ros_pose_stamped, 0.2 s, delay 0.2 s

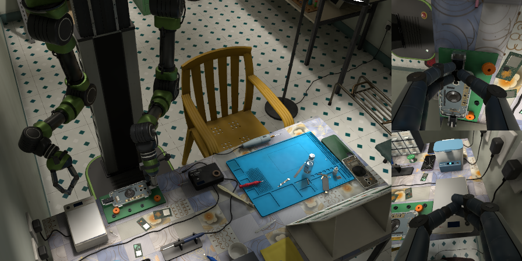R 450 -337 157, 82 0 -58, 0 -100 0, 0, tips 0 -1 139, 12 0 144, -12 0 144. L 462 -27 69, -9 0 -100, 100 -2 -9, 2, tips 0 9 144, 12 -10 146, -12 -10 146. Base. Camera 1450 -313 1398, -63 31 -72, 42 91 1
right_pose: {position: {x: 0.4505, y: -0.3370, z: 0.1571}, orientation: {x: 0.888, y: -0.001, z: 0.460, w: 0.002}}
right_gripper: {position: 0.0000}
right_thumb: {thumb_x: 0.0000, thumb_y: -0.0014, thumb_z: 0.1394}
right_index: {index_x: 0.0115, index_y: 0.0001, index_z: 0.1437}
right_middle: {middle_x: -0.0115, middle_y: 0.0000, middle_z: 0.1437}
left_pose: {position: {x: 0.4618, y: -0.0265, z: 0.0685}, orientation: {x: -0.712, y: -0.701, z: 0.034, w: 0.032}}
left_gripper: {position: 0.0025}
left_thumb: {thumb_x: 0.0000, thumb_y: 0.0092, thumb_z: 0.1440}
left_index: {index_x: 0.0115, index_y: -0.0104, index_z: 0.1457}
left_middle: {middle_x: -0.0115, middle_y: -0.0103, middle_z: 0.1459}
base: {forward: 0.0000, left: 0.0000, turn_left: 0.000}

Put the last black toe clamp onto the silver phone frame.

right_pose: {position: {x: 0.4503, y: -0.3371, z: 0.1571}, orientation: {x: 0.888, y: -0.001, z: 0.460, w: 0.002}}
right_thumb: {thumb_x: 0.0000, thumb_y: -0.0099, thumb_z: 0.1433}
right_index: {index_x: 0.0115, index_y: 0.0062, index_z: 0.1468}
right_middle: {middle_x: -0.0115, middle_y: 0.0062, middle_z: 0.1469}
left_pose: {position: {x: 0.4616, y: -0.0266, z: 0.0562}, orientation: {x: -0.712, y: -0.701, z: 0.034, w: 0.032}}
left_gripper: {position: 0.0000}
left_thumb: {thumb_x: 0.0000, thumb_y: 0.0034, thumb_z: 0.1414}
left_index: {index_x: 0.0115, index_y: -0.0054, index_z: 0.1439}
left_middle: {middle_x: -0.0115, middle_y: -0.0048, middle_z: 0.1438}
